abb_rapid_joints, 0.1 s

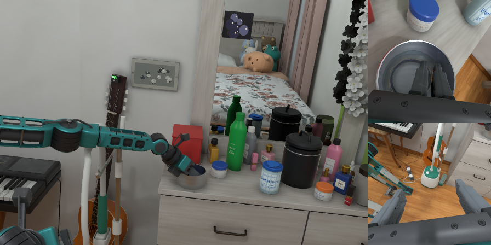R joints 57 36 -36 99 -71 89 -65, 430 -78 900, -17 79 -59, 88 39 26, 94. L joints 81 32 -98 12 101 -33 -160, 722 545 757, 69 26 -68, 55 -79 26, 13. Torso joints 24. Camera 705 -657 1389, -4 94 -33, 99 7 8
T_ROB_R: MoveAbsJ [56.6,36.2,-35.6,99.3,-71.0,89.5,-65.0], vmax, fine, tool0;
T_ROB_R: g_MoveTo 94.0;
T_ROB_L: MoveAbsJ [80.8,32.0,-97.5,11.6,100.9,-32.5,-159.9], vmax, fine, tool0;
T_ROB_L: g_MoveTo 13.0;
Set_torso [23.7];

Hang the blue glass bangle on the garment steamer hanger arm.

T_ROB_R: MoveAbsJ [56.7,36.2,-35.6,99.2,-71.0,89.5,-64.9], vmax, fine, tool0;
T_ROB_L: MoveAbsJ [80.8,32.0,-98.3,12.0,100.1,-32.8,-159.1], vmax, fine, tool0;
T_ROB_L: g_MoveTo 15.1;
